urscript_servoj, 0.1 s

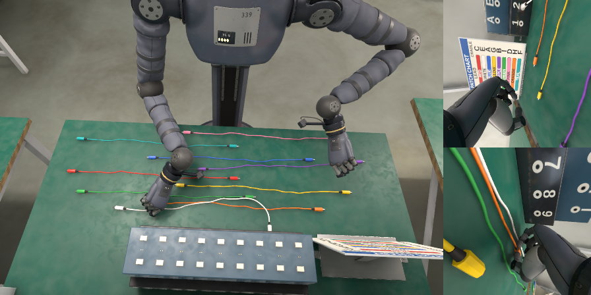R joints 4 14 -27 95 -38 -76 18, 487 -282 802, -3 -70 -72, 100 -1 -3, 0, tips 17 37 106, 19 60 108, 6 44 64, -10 41 57, -22 41 52. L joints -10 69 -35 132 -15 -74 39, 384 388 910, 19 67 -72, -96 28 0, 9, tips 18 -30 106, 18 -65 108, 6 -43 74, -10 -40 66, -22 -39 60. Torso joints 786. Base. Camera 791 -37 1760, -49 1 -87, -2 100 2
servoj([0.0704, 0.2385, -0.4714, 1.6496, -0.6634, -1.3349, 0.3103]) # right
rq_move(254) # right
set_thumb([0.017, 0.037, 0.106]) # right
set_index([0.019, 0.060, 0.108]) # right
set_middle([0.006, 0.044, 0.064]) # right
set_ring([-0.010, 0.041, 0.057]) # right
set_little([-0.022, 0.041, 0.052]) # right
servoj([-0.1704, 1.1966, -0.6159, 2.3055, -0.2596, -1.2898, 0.6793]) # left
rq_move(230) # left
set_thumb([0.018, -0.030, 0.106]) # left
set_index([0.018, -0.065, 0.108]) # left
set_middle([0.006, -0.043, 0.074]) # left
set_ring([-0.010, -0.040, 0.066]) # left
set_little([-0.022, -0.039, 0.060]) # left
set_torso([0.786])
set_base([0.000, 0.000, 0.0000])

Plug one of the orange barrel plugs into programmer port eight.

servoj([0.0485, 0.2770, -0.4770, 1.7161, -0.6166, -1.3164, 0.2524]) # right
rq_move(255) # right
set_thumb([0.020, 0.056, 0.092]) # right
set_index([0.023, 0.038, 0.094]) # right
set_middle([0.006, 0.045, 0.063]) # right
set_ring([-0.010, 0.042, 0.056]) # right
set_little([-0.021, 0.041, 0.051]) # right
servoj([-0.1722, 1.1982, -0.6155, 2.3067, -0.2605, -1.2897, 0.6814]) # left
rq_move(229) # left
set_thumb([0.018, -0.029, 0.106]) # left
set_middle([0.006, -0.044, 0.073]) # left
set_little([-0.021, -0.039, 0.060]) # left
set_base([0.000, 0.000, -0.0005])
